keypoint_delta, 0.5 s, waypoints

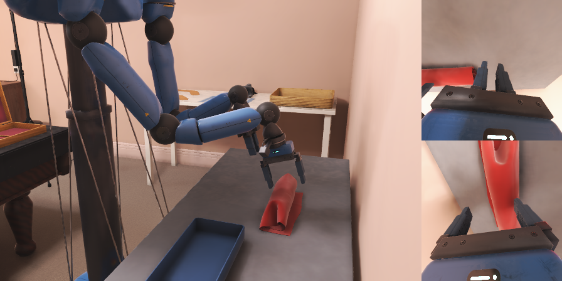R 236 463 1075, 28 95 -11, -89 30 34, 94. L 165 450 1344, 29 95 -10, 52 -7 85, 22. Base. Camera 568, 0 29 96, 100 1 0

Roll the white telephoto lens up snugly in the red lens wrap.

R491501497480503513548489502 L509502490505497483499496488
